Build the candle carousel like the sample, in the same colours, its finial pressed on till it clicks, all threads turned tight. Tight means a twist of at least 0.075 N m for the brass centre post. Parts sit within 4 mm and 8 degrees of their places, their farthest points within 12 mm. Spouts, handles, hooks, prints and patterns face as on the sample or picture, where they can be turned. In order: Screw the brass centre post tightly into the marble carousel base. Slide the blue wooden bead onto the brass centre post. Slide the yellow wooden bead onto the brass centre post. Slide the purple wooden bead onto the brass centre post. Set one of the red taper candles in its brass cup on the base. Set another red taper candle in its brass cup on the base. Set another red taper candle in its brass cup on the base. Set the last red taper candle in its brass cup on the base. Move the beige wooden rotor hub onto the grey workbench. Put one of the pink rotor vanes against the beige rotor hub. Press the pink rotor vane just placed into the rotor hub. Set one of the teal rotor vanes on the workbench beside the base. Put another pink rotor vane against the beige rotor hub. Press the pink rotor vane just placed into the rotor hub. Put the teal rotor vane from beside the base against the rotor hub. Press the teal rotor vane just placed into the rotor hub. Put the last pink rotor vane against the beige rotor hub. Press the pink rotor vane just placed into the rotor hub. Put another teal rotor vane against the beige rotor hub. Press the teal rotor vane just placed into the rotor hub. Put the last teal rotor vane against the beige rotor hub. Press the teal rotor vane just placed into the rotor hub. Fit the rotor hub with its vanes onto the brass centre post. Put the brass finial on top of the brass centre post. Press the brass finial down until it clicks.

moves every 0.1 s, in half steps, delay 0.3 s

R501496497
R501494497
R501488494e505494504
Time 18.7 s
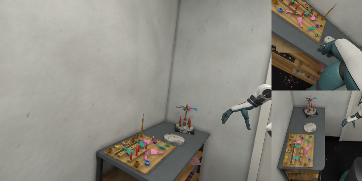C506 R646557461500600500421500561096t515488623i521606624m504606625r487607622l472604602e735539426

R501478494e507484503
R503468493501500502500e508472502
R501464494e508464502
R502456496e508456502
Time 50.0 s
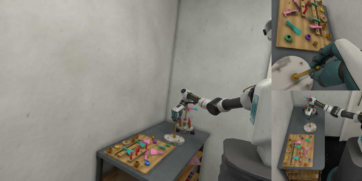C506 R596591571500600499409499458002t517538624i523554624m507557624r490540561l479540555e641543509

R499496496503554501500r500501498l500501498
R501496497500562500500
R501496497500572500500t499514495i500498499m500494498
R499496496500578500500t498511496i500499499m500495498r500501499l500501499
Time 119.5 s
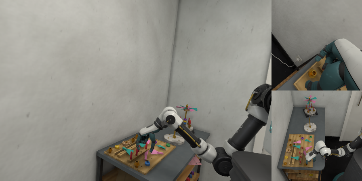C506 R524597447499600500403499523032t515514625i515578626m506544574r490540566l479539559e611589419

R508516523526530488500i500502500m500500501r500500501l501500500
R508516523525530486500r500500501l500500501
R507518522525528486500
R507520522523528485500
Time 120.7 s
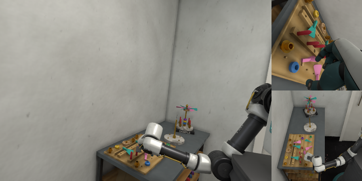C506 R530610464543583536435500576029t515516625i515577625m506544574r490540566l478539560e600586405

R502516503508516487500
R503508501505510492500
R502502499502504496500
hold
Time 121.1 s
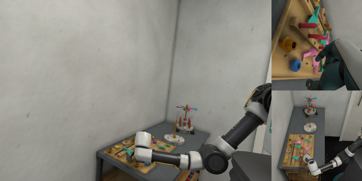C506 R531616467560573534450500587029t515516625i515577625m506544574r490540566l478539560e592581408

hold
Ri500501501
Rt500497500i500505501m500500504
Rt500488501i503514502m499502520
Rt500479500i504519500m498523541
Rt500477499i507523498m500555545
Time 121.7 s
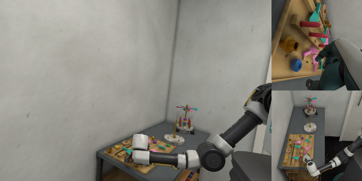C506 R531617467563570534453500588029t515516625i515577625m506544574r490540566l478539560e590579409

Ri506515497m501553530
Rt500490498m502537510
Ri502503499m501517500
Ri501500500m500509499
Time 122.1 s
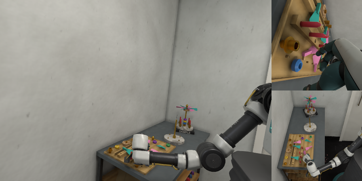C506 R531617467562570534453500588068t515497625i519597626m504564616r490540566l478539560e590579409

Ri500499501
Rt500505501i500492501m500494500
R502496499499504503500t500516501i500485501m500487500
R502494499497506507500t500516501m500487500
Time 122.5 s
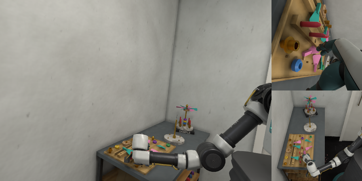C506 R531617467562570534453500588096t515488623i524606624m506604625r490540566l478539560e590579409

R503492501496512512500t500513500i500489500m500488500
R503490501494518516500t500512500i500488500m500488500
R503488501491524520500t500514500i500488500m500488500
R504488502492526524500i500489500m500488500
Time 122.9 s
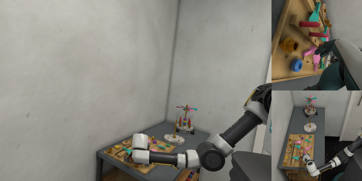C506 R531617467562572532454500589077t515501624i524592625m506594625r490540566l478539560e589579409

R504488502493528526500t500504500i500499500m500499500r500500499l501500499
R503488501493530526500t500501500i500497500m500496500r500500499l501500500
R503486501493530526500t500501500m500499500l500500499
R506488501496528527500t500506499i500495499m500495499r500500498l500500498
